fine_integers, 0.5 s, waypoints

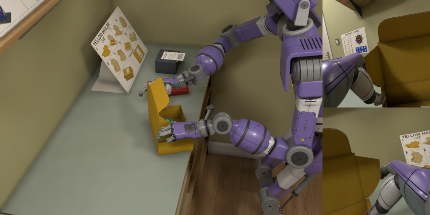R 604 -38 920, 50 60 -62, 86 -38 33, 96, tips 15 -12 123, 24 106 124, 7 106 126, -10 40 65. L 526 195 920, 63 -23 -74, -75 -44 -50, 50, tips 16 -15 125, 24 -80 125, 6 -80 125, -10 -40 66. Base. Camera 419 1296 1921, 9 -79 -61, -100 -8 -4
60371,-3752,92019,-21187,-16311,-12589,9600,1462,-1202,12272,2381,10552,12401,656,10601,12569,-977,3991,6550,52638,19521,92023,-22981,15574,-10329,4990,1570,-1527,12461,2362,-8000,12504,617,-8034,12533,-974,-4006,6608,0,0,0

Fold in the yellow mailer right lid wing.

60473,-3722,91957,-21191,-16310,-12580,9600,1473,-1210,12270,2420,10533,12407,652,10618,12567,-976,3990,6559,52727,19473,91121,-22968,15574,-10196,1674,1648,-3708,12072,2263,-6662,12388,616,-6769,12207,-974,-4006,6308,-1,-1,0
